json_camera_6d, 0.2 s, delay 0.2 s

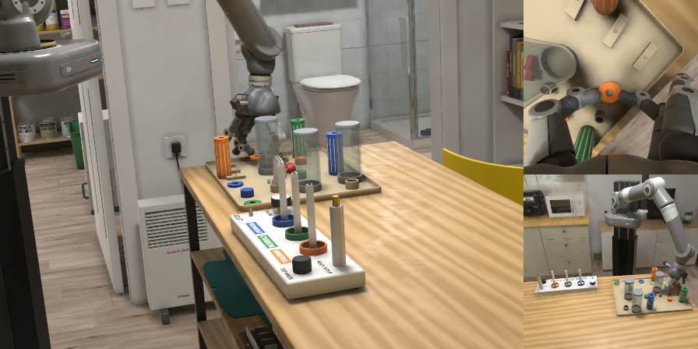R -12 -48 2221, -4 98 17, -73 -15 67, 27, tips 0 -28 158, 30 109 170, 0 22 160, -30 104 172. Base. Camera 534, -7 -97 -25
{"arm": {"position": [-0.012, -0.048, 2.221], "rotation": [-0.684, 0.095, -0.723, -0.728, -0.148, 0.670], "gripper": 0.027, "thumb": [0.000, -0.028, 0.158], "index": [0.030, 0.109, 0.170], "middle": [0.000, 0.022, 0.160], "ring": [-0.030, 0.104, 0.172]}, "base": [0.000, 0.000, 0.000]}

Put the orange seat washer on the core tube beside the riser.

{"arm": {"position": [-0.019, -0.143, 2.191], "rotation": [-0.690, 0.096, -0.717, -0.722, -0.149, 0.675], "gripper": 0.012, "thumb": [0.000, -0.026, 0.157], "index": [0.030, 0.111, 0.168], "middle": [0.000, 0.018, 0.159], "ring": [-0.030, 0.100, 0.174]}, "base": [0.000, 0.000, 0.000]}
